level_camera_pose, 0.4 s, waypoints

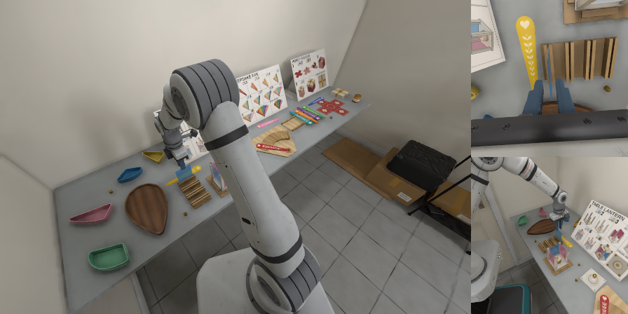R -239 606 516, 0 100 0, 62 0 -79, 18. Base. Head -14 47. Camera 736, 0 73 68, 100 0 0
R440652379500600500562500421018 B500500500 E500500

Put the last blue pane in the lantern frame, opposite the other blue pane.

R441659379500600500561500421018
